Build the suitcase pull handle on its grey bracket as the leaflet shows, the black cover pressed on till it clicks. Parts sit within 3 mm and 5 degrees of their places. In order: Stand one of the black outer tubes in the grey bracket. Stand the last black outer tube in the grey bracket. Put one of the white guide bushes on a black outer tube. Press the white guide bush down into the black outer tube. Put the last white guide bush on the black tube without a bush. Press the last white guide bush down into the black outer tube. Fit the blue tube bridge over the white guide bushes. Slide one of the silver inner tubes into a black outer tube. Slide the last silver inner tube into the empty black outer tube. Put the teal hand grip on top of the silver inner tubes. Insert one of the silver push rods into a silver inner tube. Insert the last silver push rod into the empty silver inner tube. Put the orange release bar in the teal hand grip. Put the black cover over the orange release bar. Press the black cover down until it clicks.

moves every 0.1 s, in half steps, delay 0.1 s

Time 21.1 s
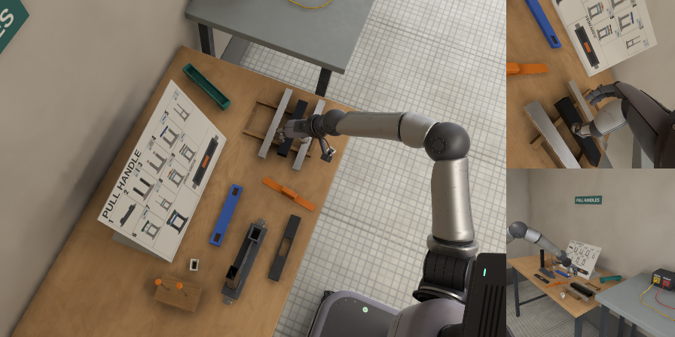C568 R528811401503599516402499520047t512509605i520569606m505569605r491534555e602725358

hold
hold
hold
R501510516508506497500
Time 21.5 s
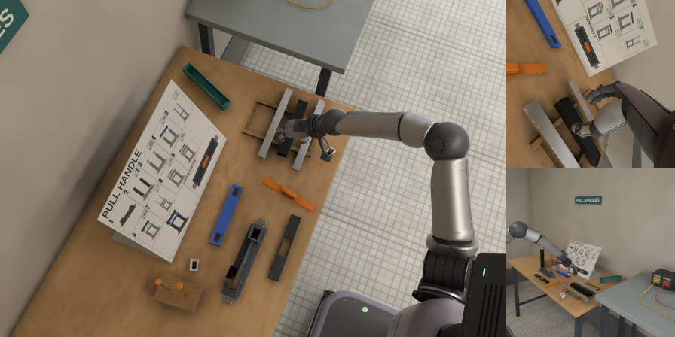C568 R528811400502599516402499520047t512509605i520569606m505569605r491534555e602725358

R502522537515512496500
R504536560524520492500
R505542571527524491500
R503538566527522491500
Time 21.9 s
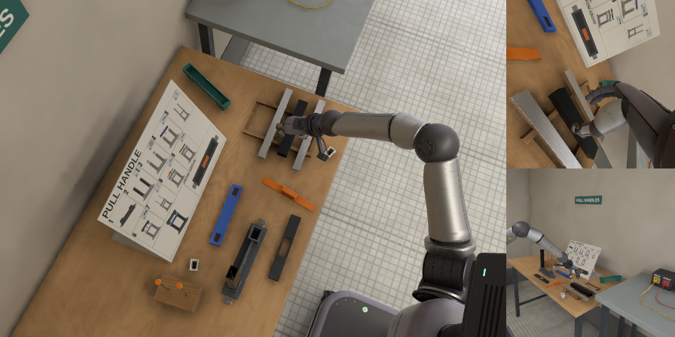C568 R529815409508596526404500529047t512509605i520569606m505569605r491534555e592725356

R501530552521518493500
R500518531515510496500
R503508517
R502504505504502500500
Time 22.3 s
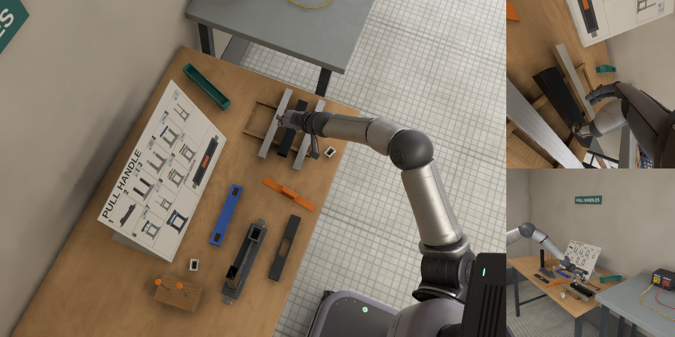C568 R530819417514593534407500537047t512509605i520569606m505569605r491534555e582728354

hold
R500500500
hold
hold
hold
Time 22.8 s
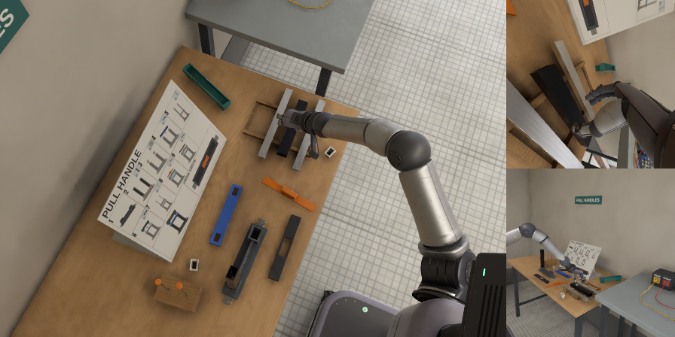C568 R530819417514593535407500537047t512509605i520569606m505569605r491534555e582728354

hold
hold
R499500497
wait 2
R498520499
R498538499
R498552499
R499550497
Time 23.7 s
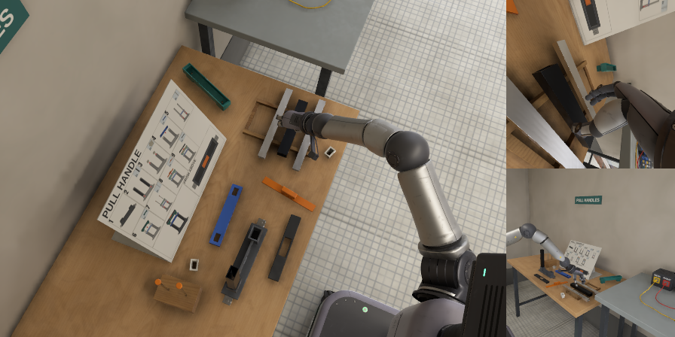C568 R530823417514593535407500537047t512509605i520569606m505569605r491534555e580731355

R499536497
R501520498
hold
hold
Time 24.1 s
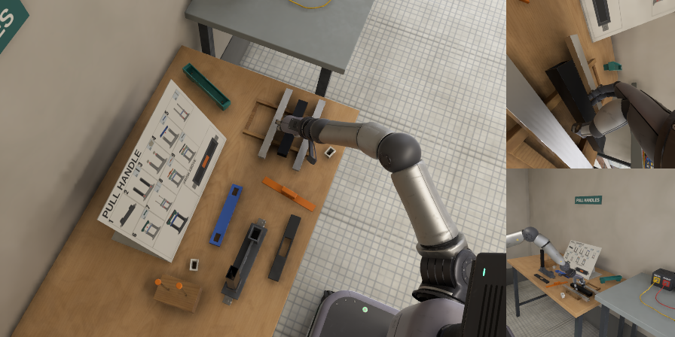C568 R530829417514593535407500537047t512509605i520569606m505569605r491534555e579734355

hold
Rt501504500i497494500m498494500
Rt502514500i497485500m498489500
Ri498486500
hold
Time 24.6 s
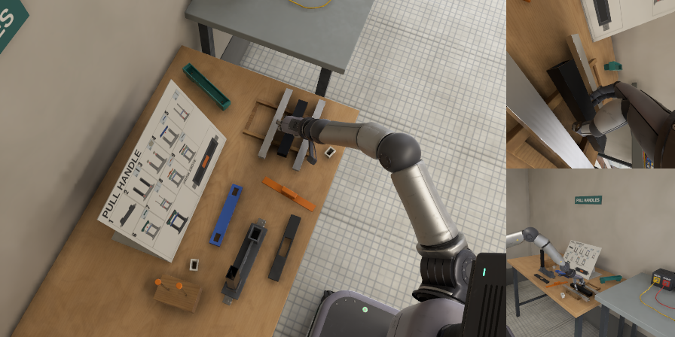C568 R530829417514593535407500537031t514517605i518560606m503561605r491534555e579734355

Rt501509499i500490499m500497500
Rt501513497i500489497m500496499
Rt502518495m501495499
Rt502522493m501494498
Rt503525491
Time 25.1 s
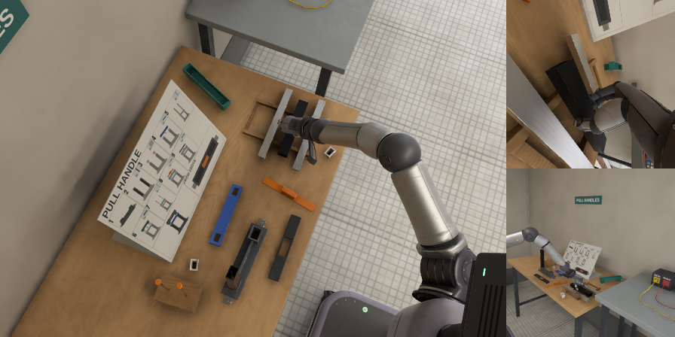C568 R530829417514593535407500537027t514518605i518558606m504559606r491534555e579734355

Rt503528490i499489498m500493498
hold
hold
hold
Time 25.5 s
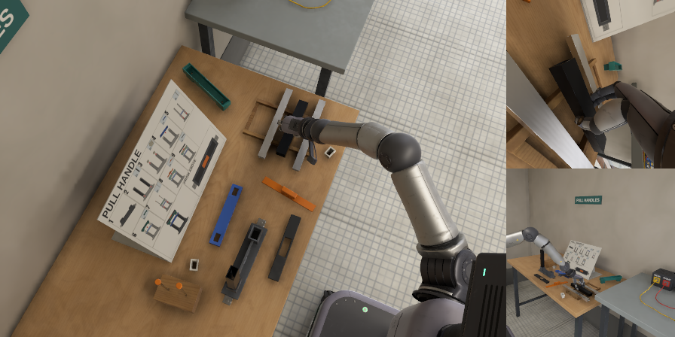C568 R530829417514593535407500537027t515522604i518561607m504561606r491534555e579734355

R500476500
R497448496501498498500
R492422485504490491500
R485412471511482481500
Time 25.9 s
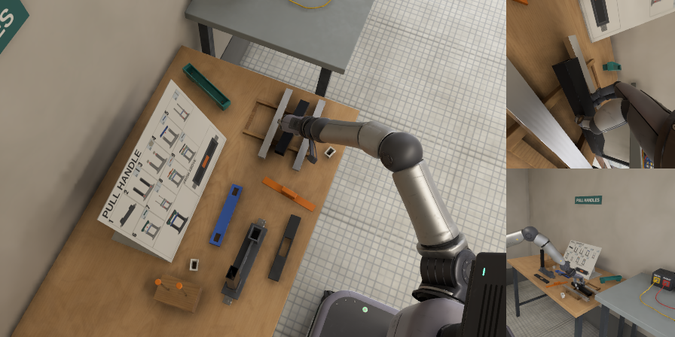C568 R530826417514593535407500537026t516522604i518561607m504561606r491534555e580732355

R477406451519470469500
R470402439525460459500
R466402428530454452500
R465404425531452450500
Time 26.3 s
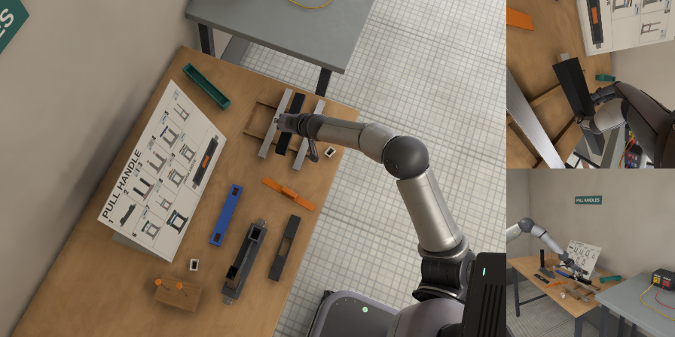C568 R526808409522585548403514520026t516522604i518561607m504561606r491534555e575716341

R466406423532452449500
R466408423532450449500
R466408423532450449500
R468410424529450450500
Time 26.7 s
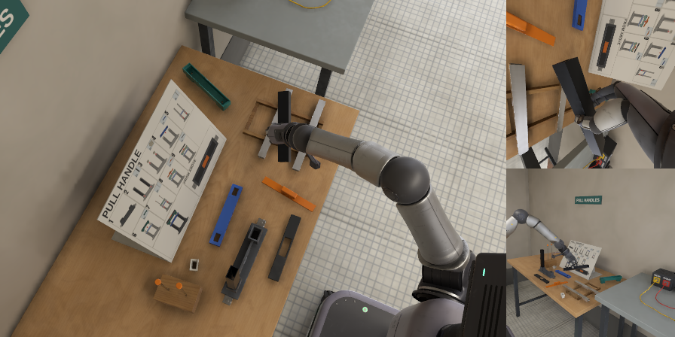C568 R520791397528566570409542497026t516523604i518561607m504561606r491534555e571707325

R468410424529452450500
R470410425529452450500
R470410425532450449500
R470410425532450449500
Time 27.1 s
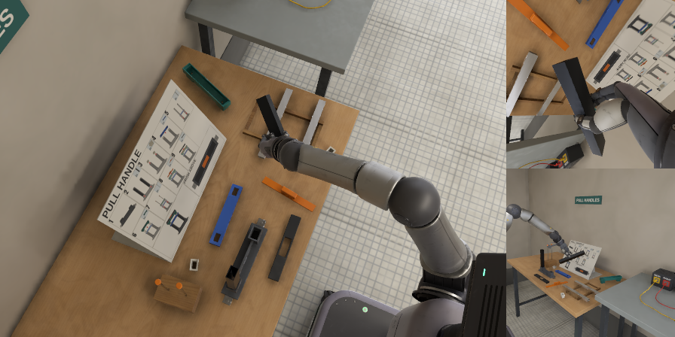C568 R514775385521544587429568483026t516523604i518561607m504561606r491534555e572701313

R471410428532450449500
R471410428531450450500
R471416428531450450500
R471422428529450450500
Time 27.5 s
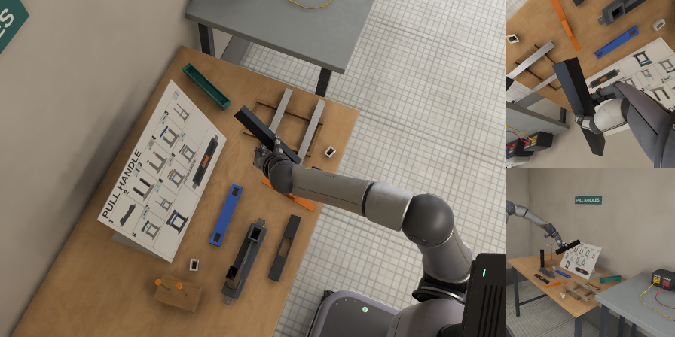C568 R509759373503523597459589481026t516523604i518562607m504561606r491534555e576697305

R471436428529450450500
R470450430527450449500
R470468430527450449500
R468480429527450449500
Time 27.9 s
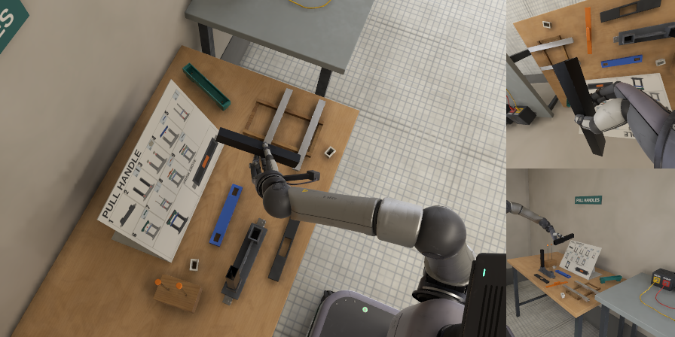C568 R503748361478509597493599489026t516523604i518562607m504561606r491534555e578696300

R468494429525450448500
R468506429524450447500
R468518429524450447500
R467528431524450447500e484508506
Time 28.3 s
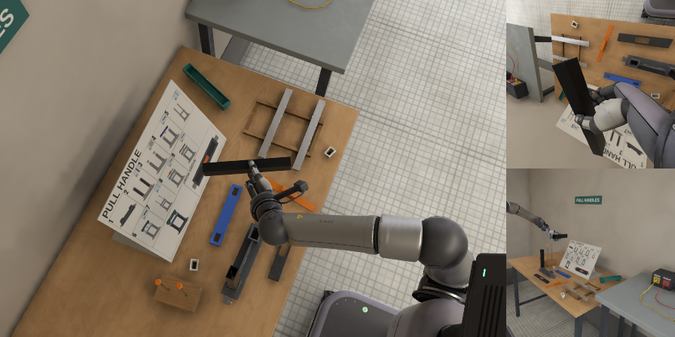C568 R496747349452506588524597507026t516523604i518562607m504561606r491534555e577696296

R466536432524448447500e481510511
R469542436522448446500
R473546442522450446500
R478550449522450446500e478512509
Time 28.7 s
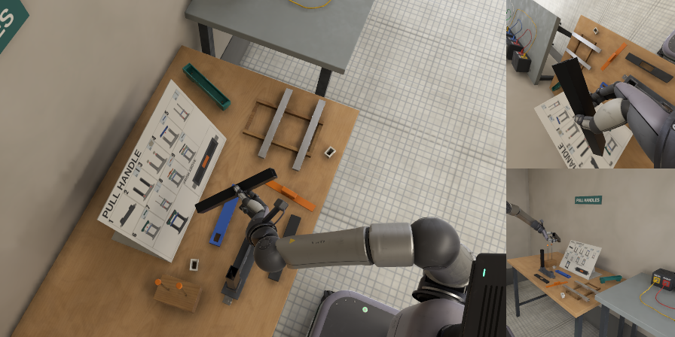C568 R490753337431514571548582530026t516523604i518562607m504561606r491534555e573698296

R485554462522450446500e480512523
R493558474522450446500e482510527
R503564490524450447500e488508521
R513568504524450447500
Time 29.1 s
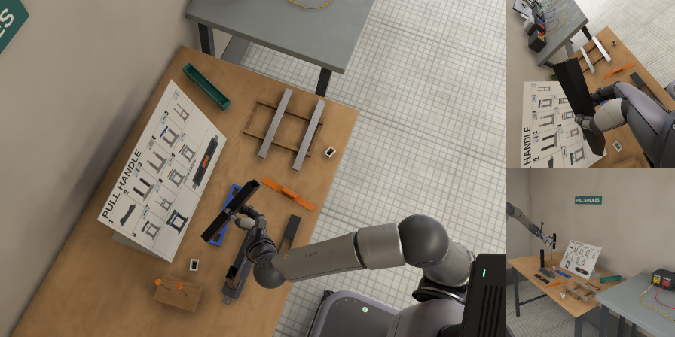C568 R487763330420530551558559556026t516523604i518562607m504561606r491534555e570700300

R527578527524450445500
R540586546524450445500
R546594556523452449500
R545596553521458452500e482514523
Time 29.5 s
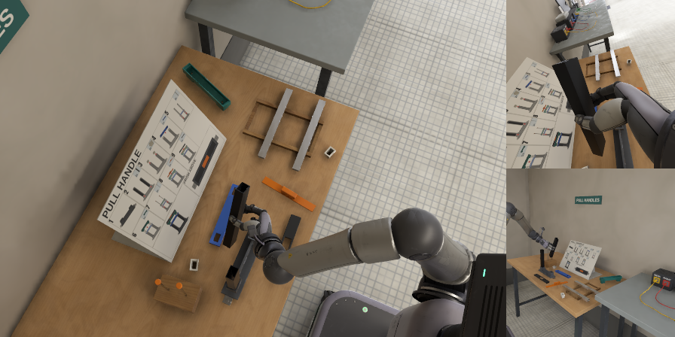C568 R491777334420550533552531579026t516523604i518562607m504561606r491534555e569701303

R533588538514470467500e472522516
R521574521510482480500e469526509
R509550509
R504528502
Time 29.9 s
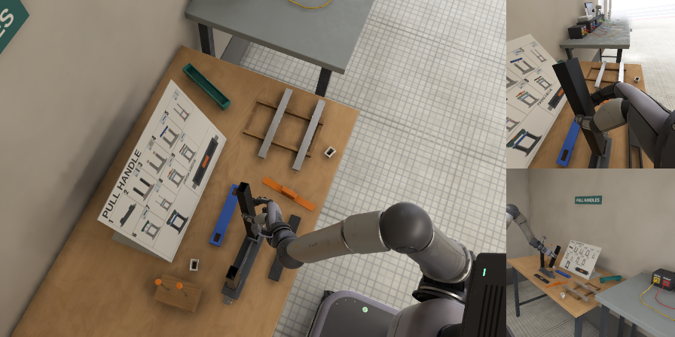C568 R497792340426563524542515590026t516523604i518562607m504561606r491534555e564705305

hold
hold
hold
hold
hold
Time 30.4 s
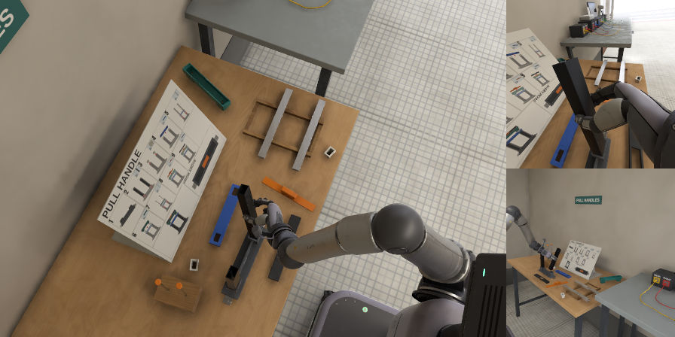C568 R497794340426563524541514590026t516523604i518562607m504561606r491534555e564705305

R500510496504500497500
R499520493506500496500
R499526493506500496500
R499524497
R499516502
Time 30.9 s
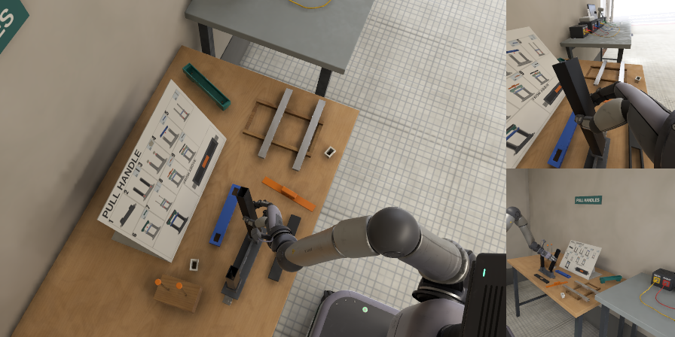C568 R497797339427563526542511590026t516523604i518562607m504561606r491534555e560708304

R499512506
R496506509
R497502512502500501500
R502500501511502505500
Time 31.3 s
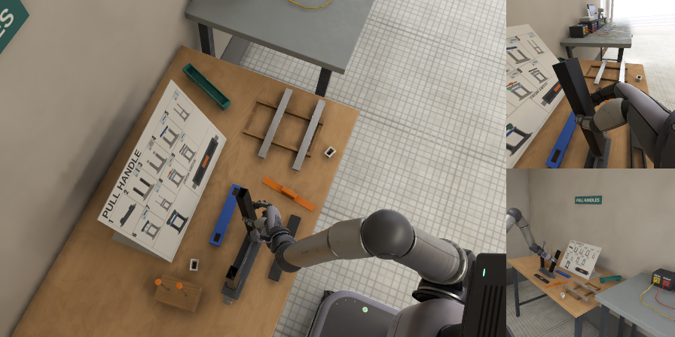C568 R497799340427563526542511590026t516523604i518562607m504561606r491534555e559709304

R510500489521502512500e484514483
R517502475530504517500e476522481
R520502468532504520500e470530488
R519504465532502520500e468534489
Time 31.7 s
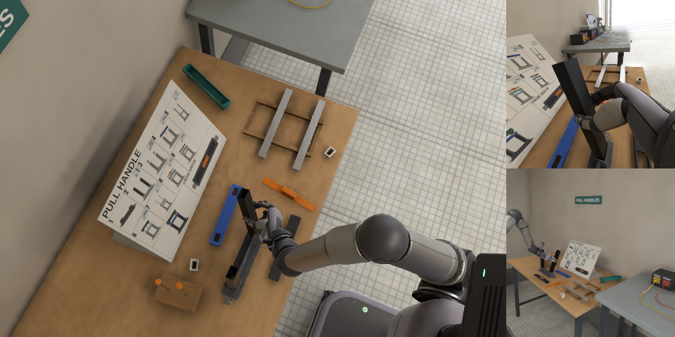C568 R498799339424555534543503590026t517523604i518562607m503561606r491534555e556712301

R518506467529502518500e467538491
R514508471524500514500e470536497
R513510477517500511500e478530500
R508512484e483524507
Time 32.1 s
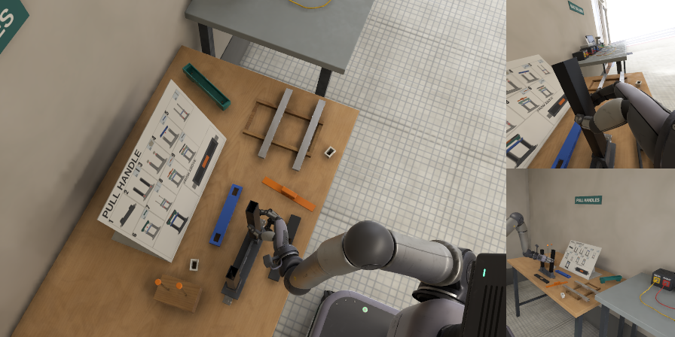C568 R501799334419540543544492590026t517523604i518562607m503561606r491534555e551718300

R505514489e489518513
R503510495e494510513
hold
hold
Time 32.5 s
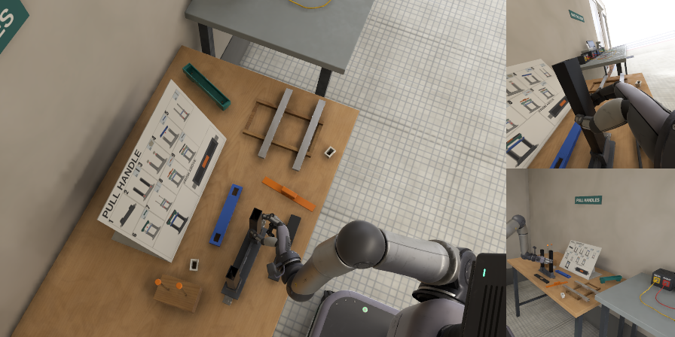C568 R502801332419538544544491589026t516523604i518562607m503561606r491534555e549720302

hold
R501516498e492516516
R500530500e484532528
R500536500e482536527
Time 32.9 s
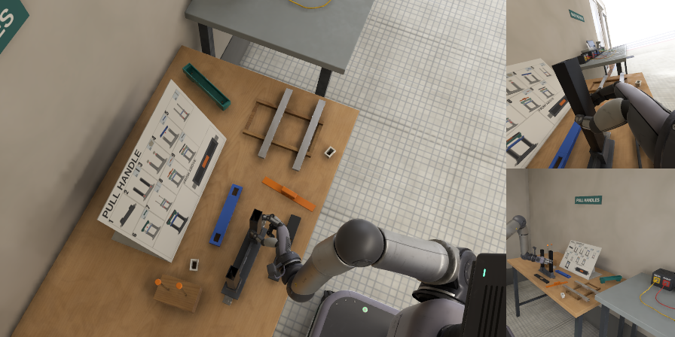C568 R502803332419538544544491589026t516523604i518562607m504561607r491534555e548722304

R500530500
R501518498
R501512498
hold
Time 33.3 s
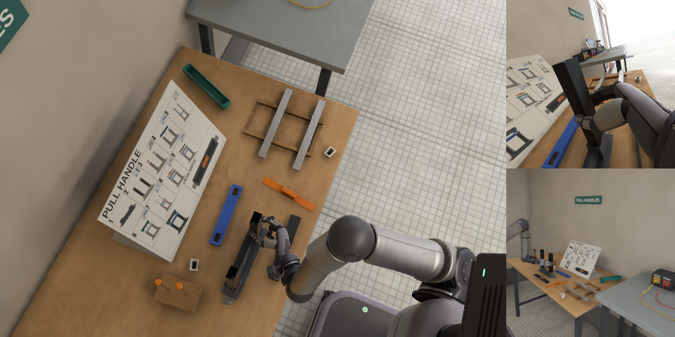C568 R502807332418538544544491589026t516523604i518562607m504561606r491534555e546726306

hold
hold
Rt496486500i500509500m500511500
Rt495482499i500514499m500516499
Rt495480500i500517499m500516499
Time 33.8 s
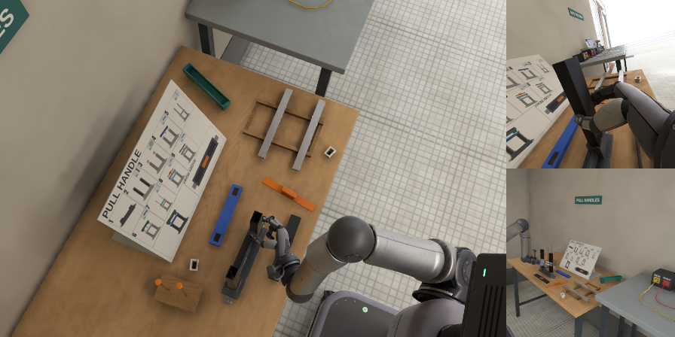C568 R502807332418538544544491589042t514515604i518569607m504570606r491534555e546726306

Rt497489499i500505499m500506499
Rt499498500i500496499m500496500
Rt499503501m500493500
Rt500504501i500496500
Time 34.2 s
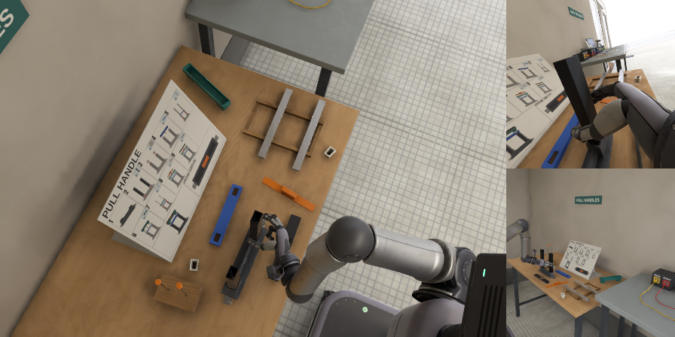C568 R502807332418538544544491589054t511506604i518571606m504573606r491534555e546726306

Ri499498500
Rt500502500
hold
hold
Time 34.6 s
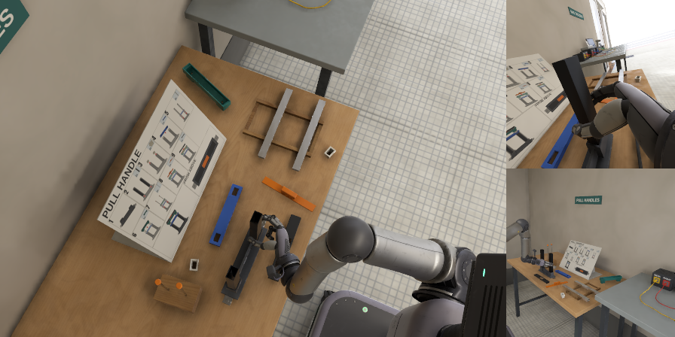C568 R502807332418538544544491589049t511509604i517570606m504570606r491534555e546726306

hold
hold
R521496488t502503500i503502499m502498499
R540488477498502499500t502515498i502496499m501492498r500500499
R547472463487512494500t501504500i502500500m501498500r500501500e524460505
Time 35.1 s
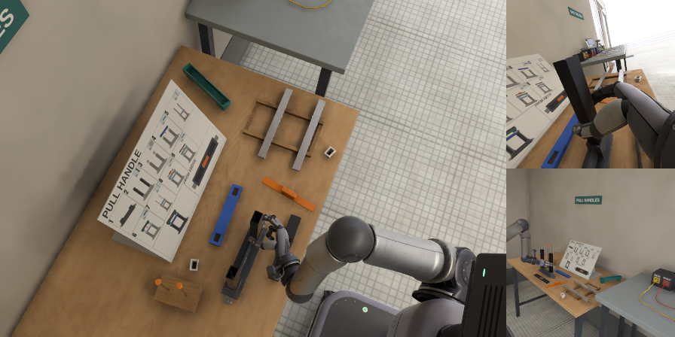C568 R503807331418538544544491589046t512511604i519570605m505569605r491534555e547725305

R539456457476522490500t500496500i501499500m500501500r500500501e540444524
R520442454460532485500m500503501r500500501e554436544
R505436453451538483500e558440550
R491432454445542480500e553454555
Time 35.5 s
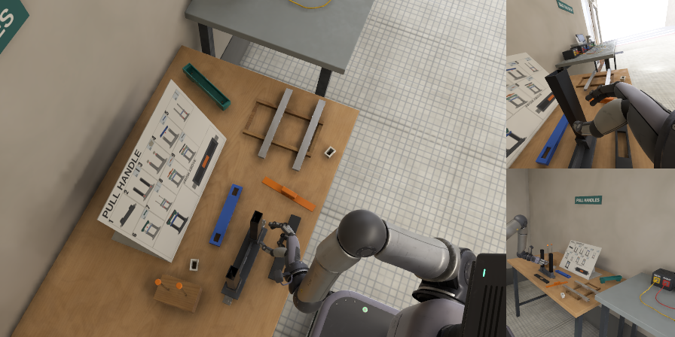C568 R509800324427550547555501583045t512511604i520568605m505568605r492534556e555715310

R485432457445542480500e544472552
R482432460446542478500e530488548
R483434463446542478500
R482438464448540479500
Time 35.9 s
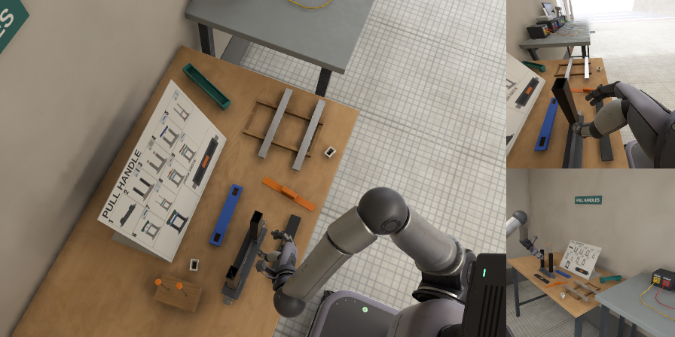C568 R508789317446572544575518564046t512510604i520568605m505568605r492534556e561712319

R484444468453536482500
R487456476464528487500
R491468482474520490500
R496482489485512495500
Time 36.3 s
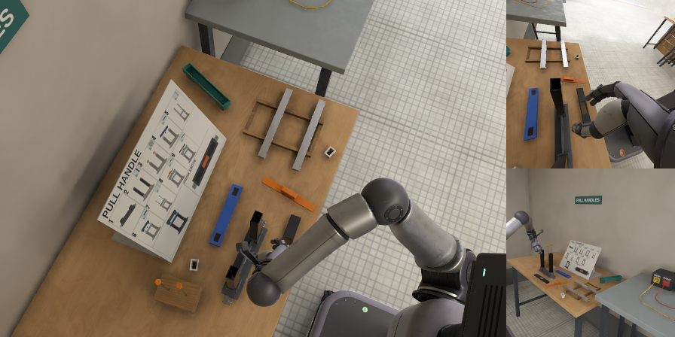C568 R506780312462587532588523541046t512510604i520568605m505568605r492534556e561713321

R498492495493508497500
hold
hold
R501500498500500500500
